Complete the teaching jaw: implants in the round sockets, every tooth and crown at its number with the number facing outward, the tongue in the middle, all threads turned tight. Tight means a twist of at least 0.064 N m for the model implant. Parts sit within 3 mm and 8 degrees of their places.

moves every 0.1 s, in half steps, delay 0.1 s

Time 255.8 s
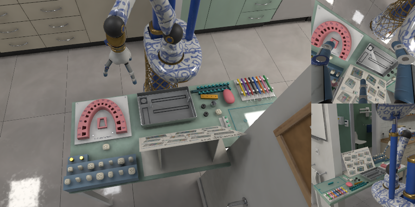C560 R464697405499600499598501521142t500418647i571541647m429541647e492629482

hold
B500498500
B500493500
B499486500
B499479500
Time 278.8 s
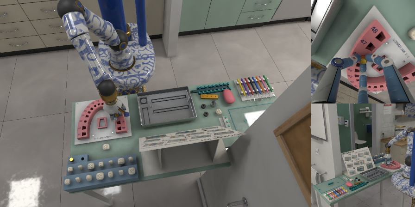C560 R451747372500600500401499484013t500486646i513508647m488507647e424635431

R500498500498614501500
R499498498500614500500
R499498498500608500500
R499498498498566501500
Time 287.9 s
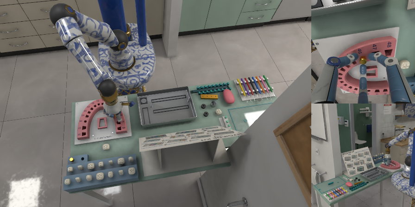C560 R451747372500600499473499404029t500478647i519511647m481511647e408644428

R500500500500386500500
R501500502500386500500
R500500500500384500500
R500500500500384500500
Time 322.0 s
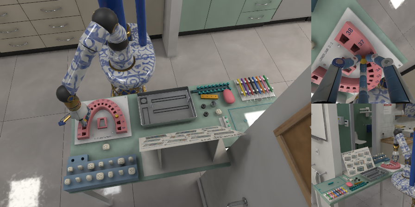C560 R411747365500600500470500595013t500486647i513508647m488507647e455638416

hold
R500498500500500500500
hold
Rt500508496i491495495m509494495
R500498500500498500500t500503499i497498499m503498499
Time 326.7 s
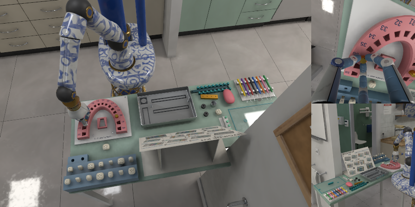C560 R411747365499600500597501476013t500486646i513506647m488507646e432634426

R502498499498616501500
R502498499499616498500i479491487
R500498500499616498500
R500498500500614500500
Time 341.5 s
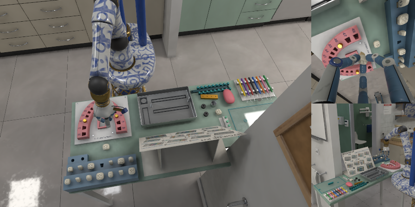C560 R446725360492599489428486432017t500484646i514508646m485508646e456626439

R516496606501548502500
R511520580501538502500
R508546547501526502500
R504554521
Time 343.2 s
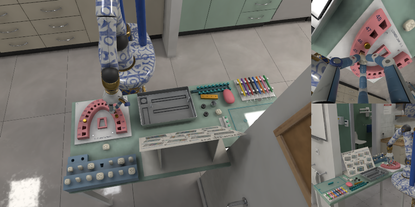C560 R448740379489599491410486458017t500484646i514508646m485508646e455624446

R500510500i487494494m513495494
R500512500
R500512500
R498510501
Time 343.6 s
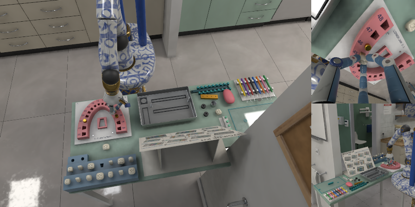C560 R449743379489599491410486458017t500484646i514508646m486509646e456625444

R498510501
R500510500
R500510500
R500512500
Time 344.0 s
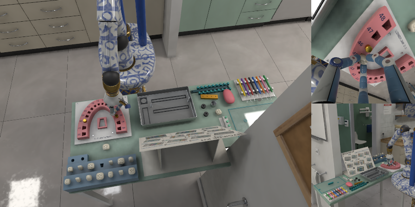C560 R448745379489599491410486458017t500484646i514508646m486509646e457625442

R500510500
hold
hold
Rt500505498i492496497m507496497
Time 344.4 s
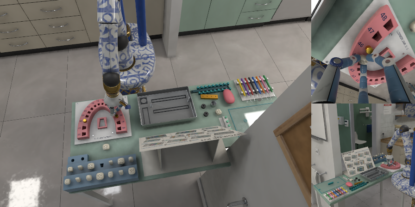C560 R448746379489599491410486458018t500484646i515509647m485510646e457626441

Rt500501500i499500500m501500500
Rt500499500i501500500m499500500
Rt500498500i501501500m499501500
Rt500498500i501501500m498501500
Rt500498500i501501500
hold
Ri501501499
R500492500
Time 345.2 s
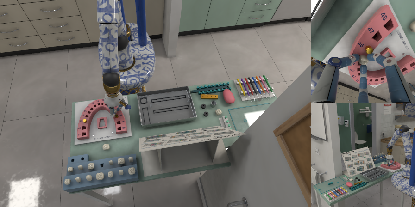C560 R448746379489599491410486458024t500481646i517510647m483511646e457626441

R500478500
R504462500500496500500t500499500i501500500
R512446501502488499500t500498500m499500500
R537446502502474499500
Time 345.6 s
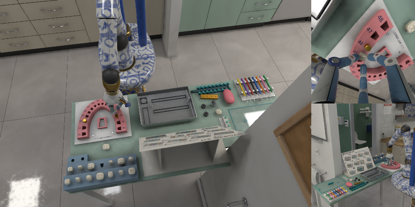C560 R450738379490599491412487454025t500480646i518510646m483511646e455624447

R577468501502456499500
R606490502504444498500
R617498501503438496500
R617500501500432496500
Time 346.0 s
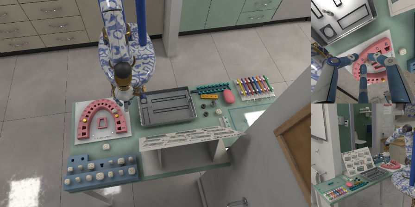C560 R471734379494599489437488423026t500479646i518510646m482511646e457624450

R615502502500426496500
R618502503498422496500
R618502503496418497500
R617502501495416498500
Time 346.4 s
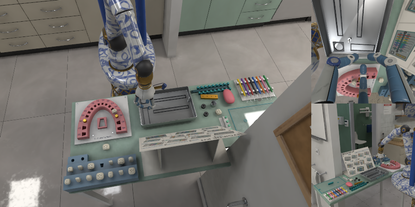C560 R497734380502599487489487401026t500479646i518510646m482511646e462625446

R617502501492414497500
R617502501490414498500
R615502502488416499500
R618504503486416498500
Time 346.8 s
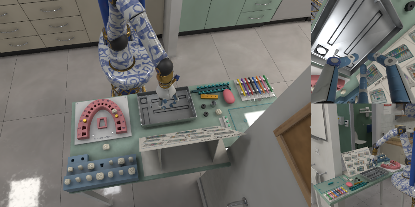C560 R523734381511598484551481416026t500479646i518510646m482511646e470628441

R618504503484414499500
R617502501482416500500
R617502501480420501500
R619502500480422501500
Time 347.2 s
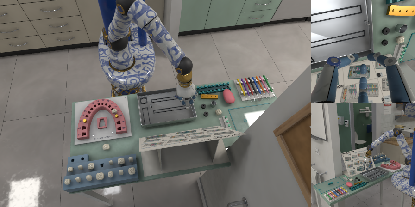C560 R549734382520596482590475465026t500479646i518510646m482511646e479633433

R620502502479426502500
R617502501479432502500
R618502503479436502500
R606514500481442503500
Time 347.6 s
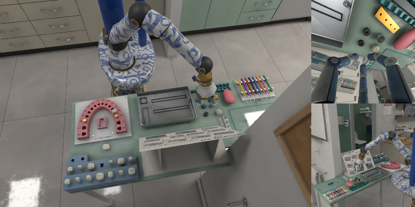C560 R575735383527594480595477520026t500479646i518510646m482511646e491642427

R579536500485454501500
R546548501487468500500
R518546500490480498500
R504538498495490498500
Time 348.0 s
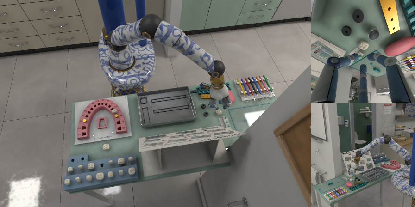C560 R587743384531593479587481546026t500479646i518510646m482511646e498650423

R497524499
R498510501
R500504500
hold
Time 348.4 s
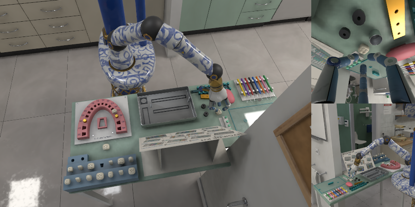C560 R587747384532592478586481547026t500479646i518510646m482511646e499651422

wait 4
R497500499
hold
hold
hold
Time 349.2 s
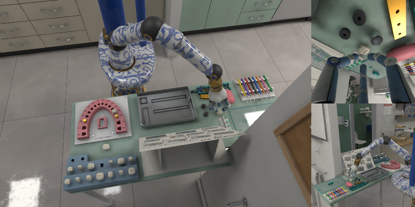C560 R587747383532592478586481547026t500479646i518510646m482511646e499651422

R501500502505498506500t500494500i505503500m495502500
R503502501510498515500
R505504497513500520500m495502500
R506504499516500523500
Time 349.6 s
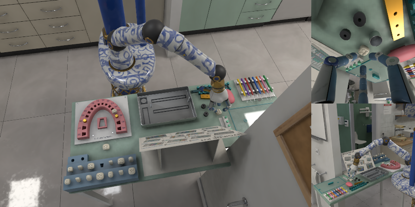C560 R587747383523596484587487547036t500473646i522513646m478513646e502656420

R504504500517500525500
R504506500517500525500
R504506500514500522500
R504506498511500517500
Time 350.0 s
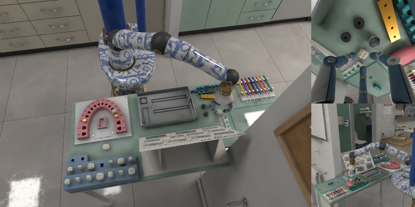C560 R587749384505600496589498546038t500473646i523513646m476513646e511670417

R502514499505500511500
R500524500
R498528501
R498526501
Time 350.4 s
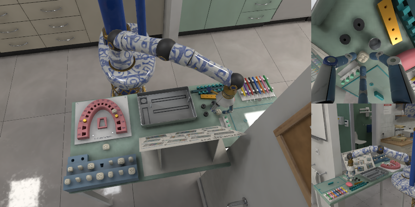C560 R587753384500600499589501546038t500473646i523513646m476513646e514676417

R500520500
R500512500
R500506500
hold
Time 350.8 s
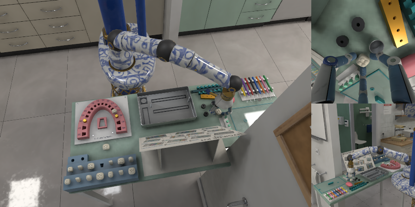C560 R587756384500600498589501546038t500473646i523514646m476513646e514677417

hold
Rt500502500i499499500m502499500
Rt500504500i497498500m504498500
Rm504498500
Rt500504500i497498500m504498500
Rt500504500i497498500m504498500
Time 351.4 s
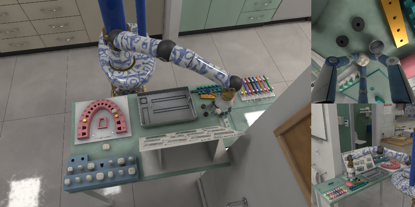C560 R587756384500600498589501546030t500478646i520512646m480511647e514677417

Rt500504500i497498500m504498500
Rt500501500i498499499m502499499
Rt500504498i493496497m507496496
Rt500508496i488493494m512493493
Rt500510495i487492493m514492493
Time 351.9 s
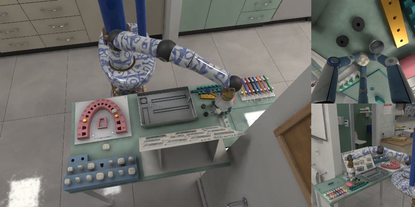C560 R587756384500600498589501546027t500479646i519511646m482510646e514677417

Rt500506497i491495496m509495496
R500492500
R500484500t500506498
R500476500
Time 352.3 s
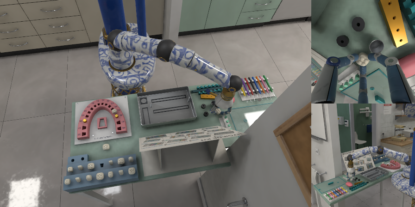C560 R587755384500600498589501546026t500479646i519511646m482510646e514676417

R500468500
R500462500500502500500
R498456501
R491442500500502500500
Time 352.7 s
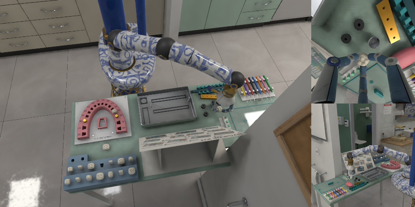C560 R587747384500600498589501545026t500479646i519511646m482510646e514673418

R479432497500504500500
R436450494500506500500
R396476490502506499500
R376486489503508501500
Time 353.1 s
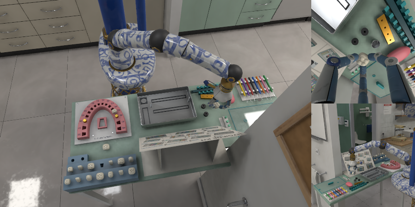C560 R574736382501600498591500542026t500479646i519511646m482510646e501657417

R372492491501508502500t500508496i490494495m510494495
R371496489501508502500t500509496i488493495m511493495
R373496488501508502500t500510496i488493494m512493494
R375496487502510504500
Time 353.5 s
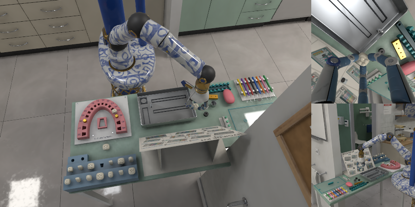C560 R546735379501600498593500536026t500479646i518511646m482510646e482641420

R374496490504510503500
R371496489503510501500
R373496488501510502500
R374496490501510502500
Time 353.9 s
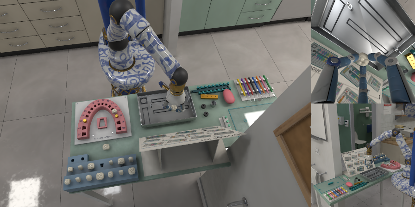C560 R518734376501600498596500529026t500479646i518511646m482510646e467633427

R373496488501508502500
R375496487501510502500
R376496489502510504500
R376496489502510504500
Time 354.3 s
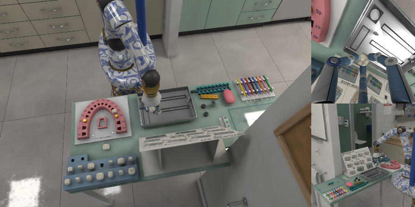C560 R491734373500600499598500522026t500479646i518511646m482510646e457628434

R376496489501510502500
R375498487501508502500
R375498487501508502500
R375496487501510502500
